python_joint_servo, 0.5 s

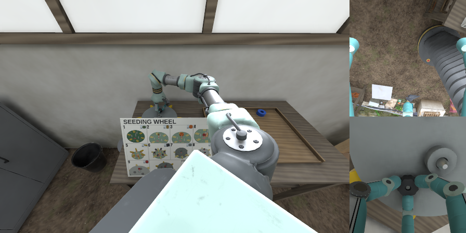R joints 70 54 -76 69 -131 101 108, 546 -461 887, 0 0 -100, 58 81 0, 24, tips 0 -20 146, 18 10 146, -18 10 146. L joints 117 35 -92 91 -114 129 -79, 496 189 1209, 0 0 -100, 0 -100 0, 142, tips 0 82 147, 71 -41 147, -71 -41 147. Torso joints 409. Base. Head -50 46. Camera 78 -63 1445, 44 -53 -72, -77 -64 0
right.servo_j([1.229, 0.944, -1.326, 1.197, -2.292, 1.765, 1.884])
right.gripper.move(0.024)
right.move_thumb(0.000, -0.020, 0.146)
right.move_index(0.018, 0.010, 0.146)
right.move_middle(-0.018, 0.010, 0.146)
left.servo_j([2.039, 0.613, -1.609, 1.580, -1.990, 2.248, -1.374])
left.gripper.move(0.142)
left.move_thumb(0.000, 0.082, 0.147)
left.move_index(0.071, -0.041, 0.147)
left.move_middle(-0.071, -0.041, 0.147)
torso.move(0.409)
base.move(0.000, 0.000, 0.000)
head.move(-0.873, 0.802)

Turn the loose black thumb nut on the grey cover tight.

right.servo_j([1.196, 0.939, -1.267, 1.199, -2.335, 1.798, 2.268])
right.gripper.move(0.010)
right.move_thumb(0.000, -0.007, 0.140)
right.move_index(0.000, 0.005, 0.138)
right.move_middle(-0.004, -0.002, 0.138)
